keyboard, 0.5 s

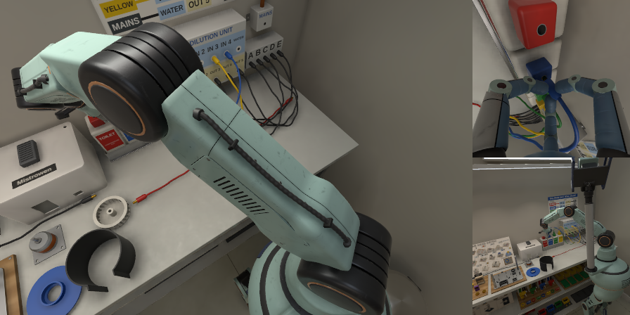R -370 500 515, 7 75 65, 1 -66 75, 13, tips 0 -13 132, 14 7 132, -13 6 132. Base. Head -32 58. Camera 695, 0 85 53, 100 0 0

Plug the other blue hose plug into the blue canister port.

> f6 x13 thumb 0 3 -2 index -6 -2 -6 middle 4 -2 -5
